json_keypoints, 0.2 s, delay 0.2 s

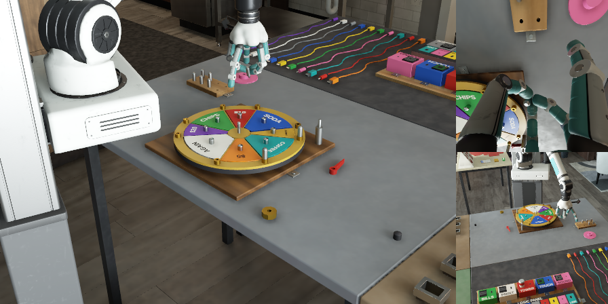R 570 332 103, 0 0 -100, 77 -64 0, 6, tips 0 -11 133, 90 -29 145, 5 6 131, -8 12 134, -90 -29 145. Base. Camera -122 -1047 725, 36 79 -50, 91 -42 -2
{"arm": {"points": [570.1, 332.8, 222.8, 560.1, 340.7, 102.7, 580.3, 323.8, 102.8], "thumb": [0.0, -11.3, 132.5], "index": [90.5, -29.4, 144.7], "middle": [5.3, 6.4, 130.6], "ring": [-7.7, 11.7, 134.2], "little": [-90.1, -29.0, 144.5]}, "base": [0.0, 0.0, 0.000]}

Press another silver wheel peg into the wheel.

{"arm": {"points": [560.5, 406.9, 222.7, 553.4, 413.1, 102.6, 568.1, 399.6, 102.7], "thumb": [0.0, -8.3, 130.5], "index": [89.5, -29.4, 144.7], "middle": [4.7, 6.3, 130.4], "ring": [-4.7, 5.7, 129.2], "little": [-89.2, -29.1, 145.5]}}
